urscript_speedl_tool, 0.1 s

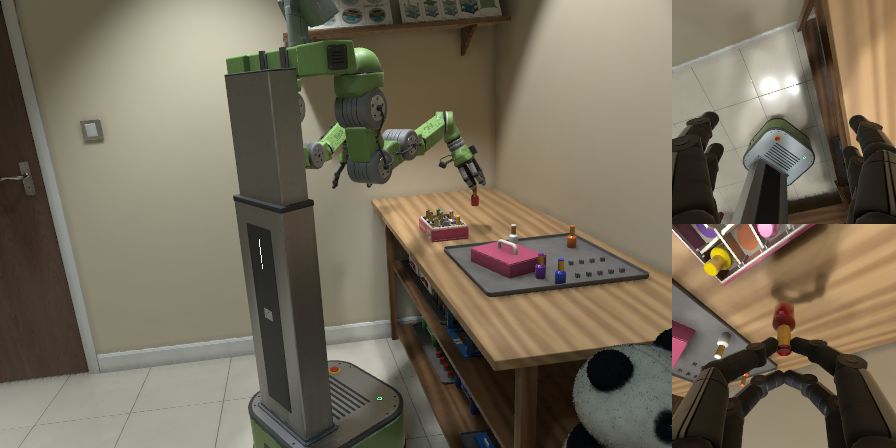R 477 407 1801, 43 88 -18, 38 0 92, 9, tips 19 -12 146, 18 13 146, -18 6 143, -18 -6 143. L 33 435 2117, 0 100 0, 97 0 -23, 126, tips 18 74 147, 18 -74 147, -18 -74 147, -18 74 147. Base. Camera 581, -2 27 96, 100 8 0

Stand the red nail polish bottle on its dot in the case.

speedl(in_tool([0.196, 0.040, -0.102, 0.03, -0.06, 0.11]), a=5) # right
rq_move(255) # right
set_thumb([0.000, 0.000, 0.000]) # right
set_index([0.000, 0.000, 0.000]) # right
set_middle([0.000, 0.000, 0.000]) # right
set_ring([0.000, 0.000, 0.000]) # right
speedl(in_tool([0.002, -0.003, 0.001, 0.00, 0.00, 0.00]), a=5) # left
rq_move(0) # left
set_thumb([0.000, 0.000, 0.000]) # left
set_index([0.000, 0.000, 0.000]) # left
set_middle([0.000, 0.000, 0.000]) # left
set_ring([0.000, 0.000, 0.000]) # left
set_base([0.000, 0.000, 0.00])
